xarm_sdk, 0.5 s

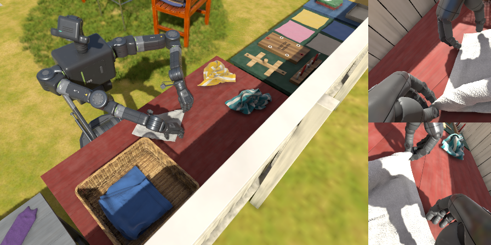R 644 142 805, 0 0 -100, 21 98 0, 49, tips 15 15 124, 21 79 126, 4 79 125, -13 79 122, -27 81 109. L 549 312 822, 0 0 -100, -99 13 0, 0, tips 18 -42 125, 24 -59 126, 2 -52 127, -13 -47 122, -27 -50 109. Base. Camera 1265 -360 1951, -45 42 -79, 67 74 2
right.set_servo_cartesian([644.3, 142.5, 804.7, 179.8, 0.1, 168.1])
right.set_gripper_position(431)
right.move_thumb(14.7, 15.0, 124.1)
right.move_index(21.1, 78.6, 125.6)
right.move_middle(4.2, 78.9, 124.9)
right.move_ring(-12.6, 79.3, 121.9)
right.move_little(-27.4, 80.9, 109.4)
left.set_servo_cartesian([549.2, 311.8, 821.5, 179.8, 0.0, -97.7])
left.set_gripper_position(0)
left.move_thumb(17.6, -42.2, 124.8)
left.move_index(23.9, -59.0, 125.6)
left.move_middle(2.4, -51.7, 126.7)
left.move_ring(-12.8, -47.5, 122.0)
left.move_little(-27.1, -50.0, 109.5)
base.move(0.0, 0.0, 0.0)

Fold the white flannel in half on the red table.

right.set_servo_cartesian([643.4, 143.2, 802.5, 179.9, 0.2, 168.1])
right.set_gripper_position(434)
right.move_thumb(14.8, 14.8, 124.1)
right.move_index(21.1, 78.8, 125.6)
right.move_middle(4.2, 79.0, 124.9)
right.move_ring(-12.5, 79.8, 121.9)
right.move_little(-27.4, 81.1, 109.4)
left.set_servo_cartesian([549.3, 311.9, 821.4, 179.7, 0.0, -97.7])
left.move_thumb(19.7, -78.9, 104.3)
left.move_index(20.1, -39.4, 116.6)
left.move_middle(4.6, -38.5, 119.0)
left.move_ring(-12.8, -47.9, 121.9)
base.move(0.0, 0.1, 0.0)
